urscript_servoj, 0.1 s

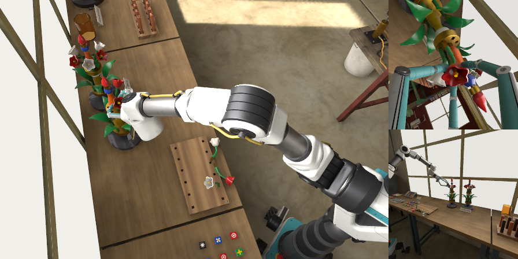R joints 156 27 112 91 -64 23 -110, 175 -904 330, -24 -78 -58, 27 -63 73, 25, tips 0 -17 199, 20 11 199, -14 9 199. Torso joints 402. Base. Camera 535 -295 1289, -40 -29 -87, -60 80 1
servoj([2.7207, 0.4794, 1.9563, 1.5967, -1.1183, 0.3978, -1.9116])
rq_move(219)
set_thumb([0.000, -0.017, 0.199])
set_index([0.020, 0.011, 0.199])
set_middle([-0.014, 0.009, 0.199])
set_torso([0.402])
set_base([0.000, 0.000, 0.0000])

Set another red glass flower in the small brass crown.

servoj([2.7081, 0.4820, 1.9559, 1.5991, -1.1216, 0.3873, -1.8996])
rq_move(240)
set_thumb([0.001, -0.007, 0.196])
set_index([0.000, 0.001, 0.191])
set_middle([0.001, 0.003, 0.194])
set_base([0.000, 0.000, 0.0003])
